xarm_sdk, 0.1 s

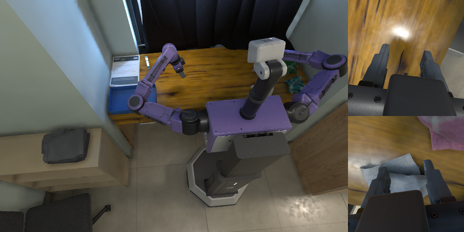R 508 -324 57, 0 0 -100, 45 -89 0, 54. L 490 239 191, 6 -34 -94, -99 -17 0, 50. Base. Camera -342 318 1179, 47 0 -88, -8 -100 -4
right.set_servo_cartesian([507.9, -323.6, 56.7, -179.7, 0.2, 26.8])
right.set_gripper_position(492)
left.set_servo_cartesian([490.2, 238.9, 190.8, 179.9, -19.9, -80.2])
left.set_gripper_position(455)
base.move(0.0, 0.0, 0.0)

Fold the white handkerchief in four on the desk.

right.set_servo_cartesian([508.9, -323.4, 54.9, -179.7, 0.2, 15.3])
left.set_servo_cartesian([490.1, 239.1, 190.8, 179.9, -19.9, -80.2])
base.move(0.2, 0.0, 0.0)
